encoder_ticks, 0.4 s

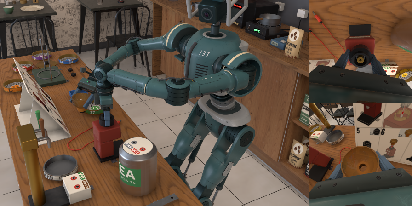R joints 50 63 -60 104 -124 35 21, 580 -262 128, 74 35 -58, 42 -91 -1, 82. L joints 91 5 -87 62 -91 93 -140, 541 -2 173, 0 1 -100, 29 96 1, 60. Torso joints 385. Base. Camera 961 1169 934, -42 -77 -49, -88 47 1
2616,2766,1366,3231,634,2444,2286,82,3081,2106,1057,2754,1012,3109,458,60,385,0,0,2048

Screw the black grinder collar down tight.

2616,2765,1365,3230,634,2444,2285,74,3080,2111,1060,2755,1014,3102,297,48,385,0,0,2048
